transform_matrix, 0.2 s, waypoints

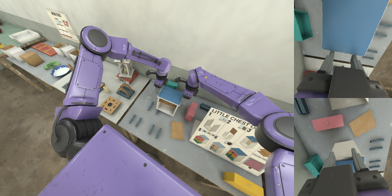R 566 37 224, 0 -2 -100, -100 -9 0, 50. L 547 226 224, 0 2 -100, -100 -9 0, 50. Base. Camera 113 41 772, 48 32 -82, 55 -83 0
right matrix: 0.088 -0.996 0.000 0.566 -0.996 -0.088 -0.016 0.037 0.016 0.001 -1.000 0.224; gripper: 0.050
left matrix: 0.089 -0.996 0.002 0.547 -0.996 -0.089 0.017 0.226 -0.017 -0.004 -1.000 0.224; gripper: 0.050
base: 0.000 0.000 0.000

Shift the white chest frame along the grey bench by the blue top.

right matrix: 0.086 -0.996 0.001 0.563 -0.996 -0.086 0.001 0.042 -0.001 -0.001 -1.000 0.227
left matrix: 0.090 -0.996 0.007 0.546 -0.996 -0.090 -0.001 0.220 0.002 -0.007 -1.000 0.227
base: -0.004 0.000 0.000
